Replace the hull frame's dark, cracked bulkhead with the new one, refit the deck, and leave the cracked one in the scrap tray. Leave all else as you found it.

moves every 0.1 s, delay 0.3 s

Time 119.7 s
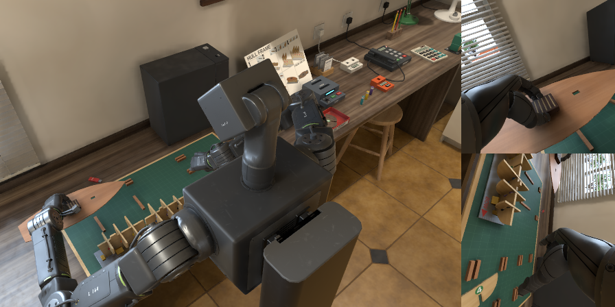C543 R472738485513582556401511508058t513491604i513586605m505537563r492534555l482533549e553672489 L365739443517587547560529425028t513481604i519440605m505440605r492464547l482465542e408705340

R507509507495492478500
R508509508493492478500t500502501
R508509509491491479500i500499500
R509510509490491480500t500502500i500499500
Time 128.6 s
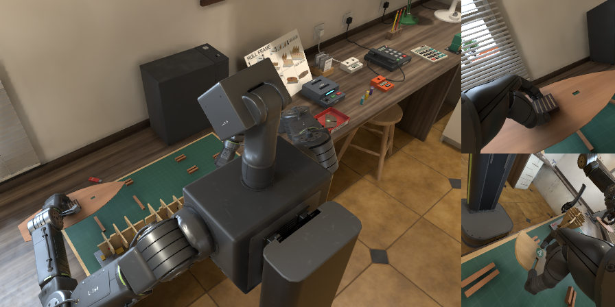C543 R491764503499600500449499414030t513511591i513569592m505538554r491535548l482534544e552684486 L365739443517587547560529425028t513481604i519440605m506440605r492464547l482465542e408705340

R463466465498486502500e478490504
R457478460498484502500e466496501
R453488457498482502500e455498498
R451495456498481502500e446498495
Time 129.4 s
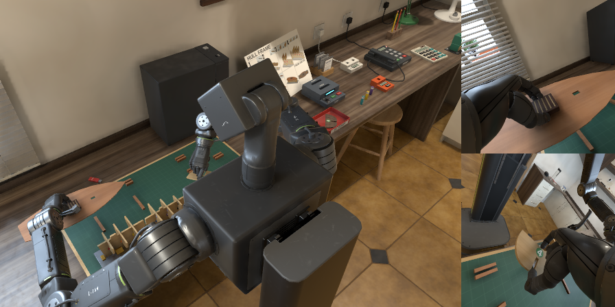C543 R467747482496600495479494402030t513511591i513569592m505538554r491535548l482534544e534678486 L365739443517587547560529425028t513481604i519440605m506440605r492464547l482465542e408705340

R473511474501490500500e460505481
R485515484501494500500e471505485
R494516493e482505489
R499512498
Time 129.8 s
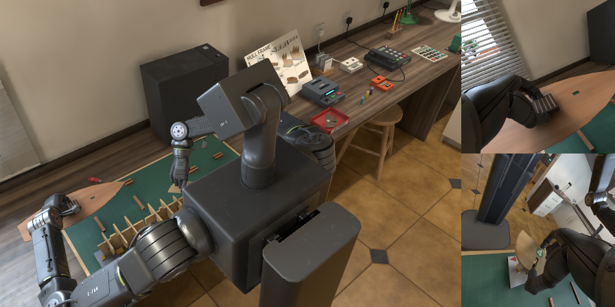C543 R453748469498600495497495400030t513511591i513569592m505538554r491535548l482534544e517678481 L364739443517587547560529425028t513481604i519440605m506440605r492464547l482465542e408705339

hold
hold
hold
hold
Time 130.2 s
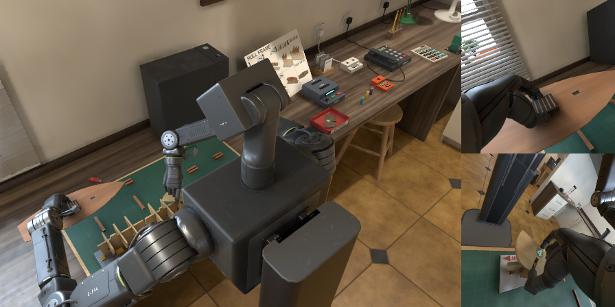C543 R450753467498600495501495400030t513511591i513569592m505538554r491535548l482534544e512679478 L364739443517587547560529425028t513481604i519440605m506440605r492464547l482465542e408705339

R502503499501501502500
R503507499501501503500
R503509500501501503500
R502509500t499503499i500495499
Rt500501500i500498500
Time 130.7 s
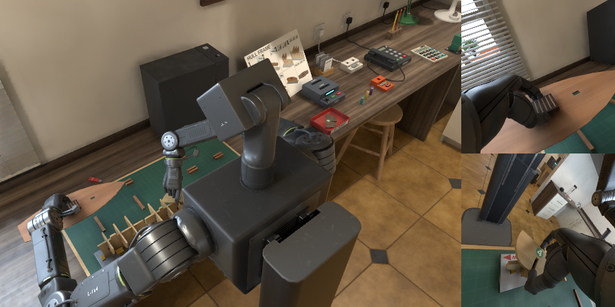C543 R449754467497600496500496400030t513511591i513569592m505538554r491535548l482534544e513680479 L364739443517587547560529425028t513481604i519440605m506440605r492464547l482465542e408705339

R502502499500500501500t500499500i500500501
Rt500498500i500502502
Rt500498500i500503503
Rt500497502i500503504
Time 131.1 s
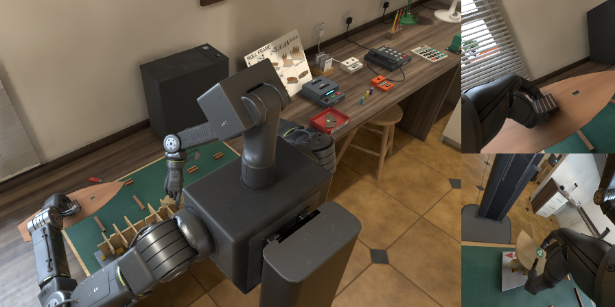C543 R450757467495600496500496400030t513511591i513569592m505538554r491535548l482534544e514681478 L364739443517587547560529425028t513481604i519440605m506440605r492464547l482465542e408705339

R501499500t500494505i500505506m500500501r500500501l500500501
Rt500493508i501504507m500499504r500498502l500499502
Ri500503503m500500505r500499505l501498503
Rm500500505
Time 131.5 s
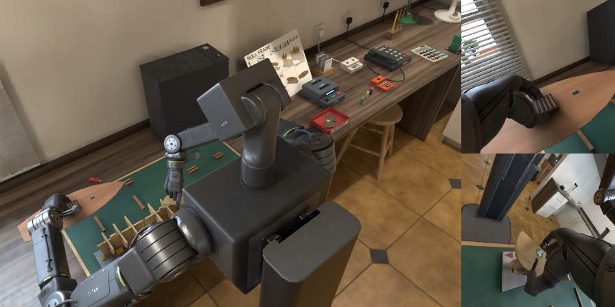C543 R450757467495600496500496400035t513508592i513573596m505538554r491535548l482534544e514681478 L364739443517587547560529425028t513481604i519440605m506440605r492464547l482465542e408705339

R502498500t500499501m500500504r500500503l501499502
R502492500m500499503r500500502
R502485499r500500502l500500501
R502476499m500500501l500500501
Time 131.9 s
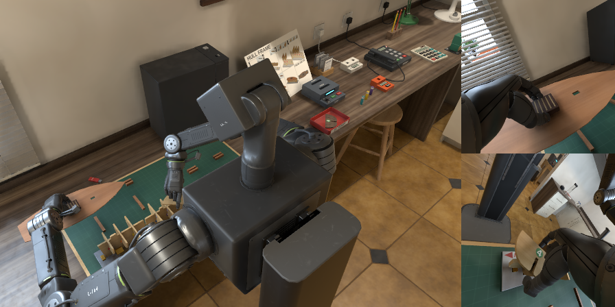C543 R450757467495600496500496400043t513502600i513577601m505537559r491534553l482532547e514681478 L364739443517587547560529425028t513481604i519440605m506440605r492464547l482465542e408705339

R502469499
R501468500
R501473500l500501501e502483506
R501483500e500489503
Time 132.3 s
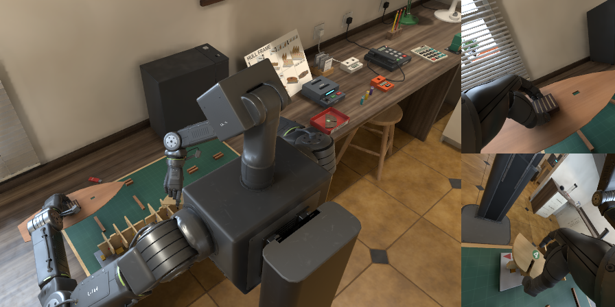C543 R450752467494600497500497400043t513501600i513577600m505536562r492534555l482532549e516677481 L364739443517587547560529425028t513481604i519440605m506440605r492464547l482465542e408705339

hold
hold
hold
R502499499
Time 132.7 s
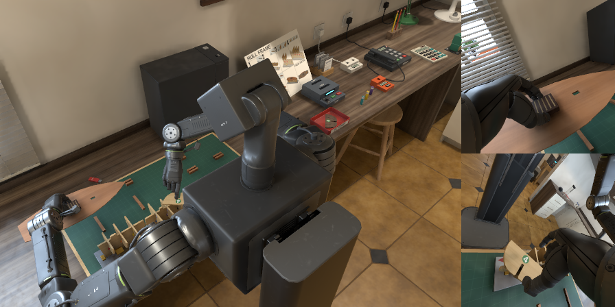C543 R450744467494600497500497400043t513501600i513577600m505537562r492534555l482533550e517673483 L365739443517587547560529425028t513481604i519440605m506440605r492464547l482465542e408705339

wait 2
Ri500501501m500500501
Rt500497502i502504503m499501510
Rt501493504i504506504m499512529
Rt501490503i505508503m499531539
Ri505507501m501548530
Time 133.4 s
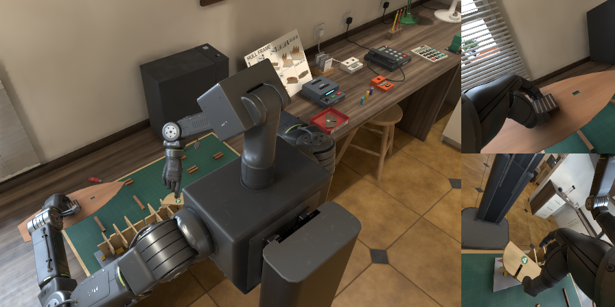C543 R450744467495600497500496400045t513500600i513579602m505536565r492534555l482533550e517673483 L364739443517587547560529425028t513481604i519440605m506440605r492464547l482465542e408705339

Rt499497501m501535514
Rt499498500m501523501
Rm500510499
Rm500506499
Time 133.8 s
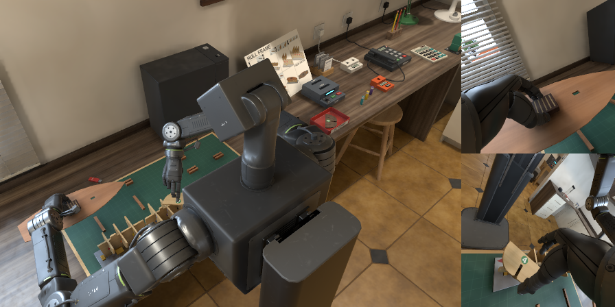C543 R450744467495600496500496400081t514490603i519589604m505580606r492534555l482533550e517673483 L364739443517587547560529425028t513481604i519440605m506440605r492464547l482465542e408705339

R502499500501499500500m500502500
R503499499503498500500
R504499498506496500500t500502501i500499500m500499500
R506498497509494499500t500507502i500497501m500496500r500500499l500500499
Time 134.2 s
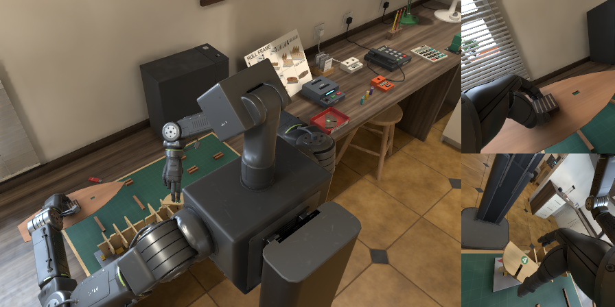C543 R450744467495600497500497400081t513489603i520589604m505589605r492534555l482533550e517673483 L364739443517587547560529425028t513481604i519440605m506440605r492464547l482465542e408705339

R508497495513492499500t500501500m501500500r500500501l500500501
R510497494516490499500t500505501i500496501m500498500r500501500l501500500
R511498493518489499500t500501500i500497500m500498500r500500501l500500501
R512498493519487499500t500504501i500499500m500499500
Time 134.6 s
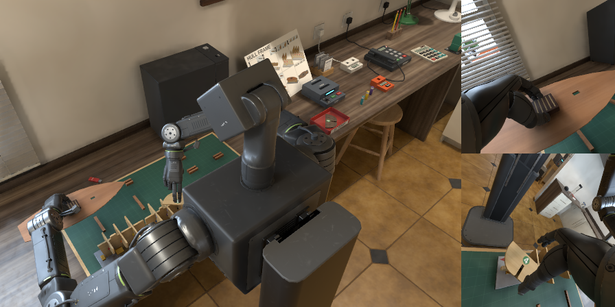C543 R451743466495600505506506400081t513494605i520587605m505587605r492534555l482533550e517670483 L364739443517587547560529425028t513481604i519440605m506440605r492464547l482465542e408705339

R512498493519486500500t500508501i500498500m500497500r500500498l500500498
R513498493519486501500t500502500m500496500r500500499l501500500e492479499
R514498493519486502500t500501499i500496500m500495500r500500501e494478499
R514499493518485503500t500498499i500499500m500501500r500500501l500500501e493479498
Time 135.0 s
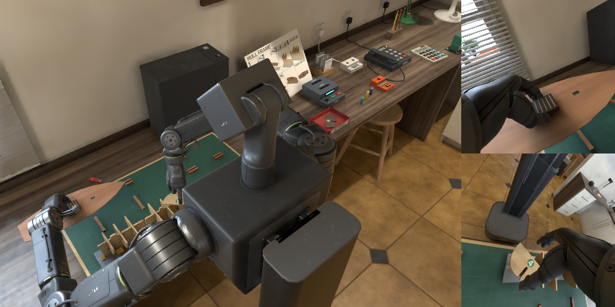C543 R454743465494596526520527406074t513498605i519584605m505586605r492534555l482533550e516664484 L364739443517587547560529425028t513481604i519440605m506440605r492464547l482465542e408705339

R515499493518485504500t500504500i500498500m500498500l500500499
R515500493517484505500t499502500l500501500
R515500494517484506500t499504500i501496500m500495500l500500501
R515501494516484507500i501496500m500495500l500500501
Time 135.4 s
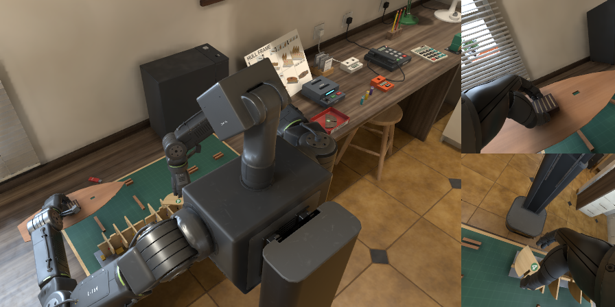C543 R458742463485588544534547418070t513499605i519580606m505583605r492534556l482533550e515657484 L364739443517587547560529425028t513481604i519440605m506440605r492464547l482465542e408704340

R515501494515484508500t500504500i500496500m500495500
R515501494514484509500i500496500m500495500
R516501495514483510500t500504500i500496500m500495500
R516501495513483512500i500496500m500496500e513507506
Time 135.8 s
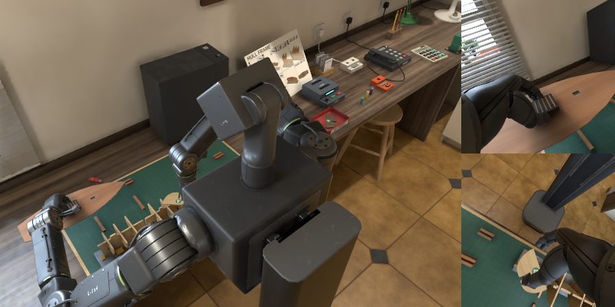C543 R462742462469577556543564436060t512504605i520576606m505577605r492534555l482533550e514652483 L364739443517587547560529425028t513481604i519440605m506440605r492464547l482465542e408704340

R516502495512483513500t500504500i500496500m500495500e521517510
R515504495511483514500t500501500i500500499m500499500e527525510
R515506495510483514500t500506500i500498500m500497500r500500499l500500498e527528509
R515508495509484515500t500503500i500496500m500496500r500500501l500500499e528527508
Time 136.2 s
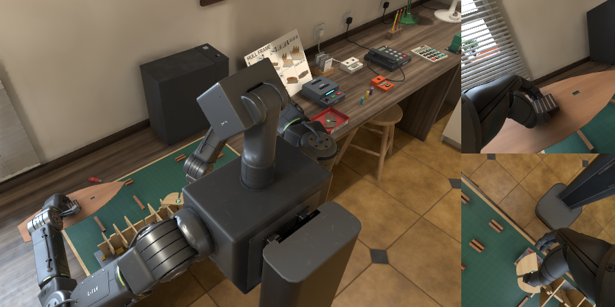C543 R466743460449563559544578456051t512508605i520571606m505571605r492534555l482533550e518653485 L364739443517587547560529425028t513481604i519440605m506440605r492464547l482465542e408705340

R515511495508484516500t500504500i500495500m500495500r500500501e536532508
R514513495508484517500t500499500i500498500m500499500l500500501e542536507
R514515496507484518500t500505499i500498500m500498499r500500499l501500500e547539503
R514517497507484518500t500502500i500498500m500497500r500500499l501500500e550539499
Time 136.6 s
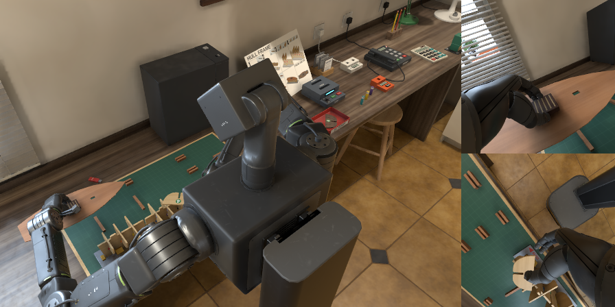C543 R470745459429546553537589472042t512512605i520567605m505566605r492534556l482533549e527662488 L364739443517587547560529425028t513481604i519440605m506440605r492464547l482465542e408705340

R511518498506486517500t500504500i500495500m500495500e549537496
R505518500506487514500t500501500i500499500m500499500e541533493
R498516502505490511500t501507499i500497499m500498499r500500499l500500499e530527492
R491513505t500499500i500499500m501500500r500500501l500500501e517521493
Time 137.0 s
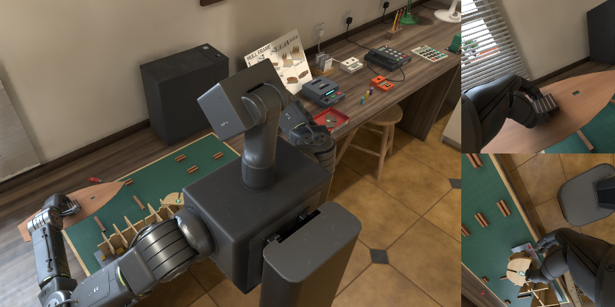C543 R473750457413527542523596484036t512515604i520564605m505563605r492534555l482533550e543675489 L365739443517587547560529425028t513481604i519440605m506440605r492464547l482465542e408705340

R489508505t500503500i500498500m500498500r500500499l500500501e508514495
Rt500500501i500500501r500500501
Rt500503500i500499500r500500499
R500501500t500508498i500496499m500497499r500500498l500500498
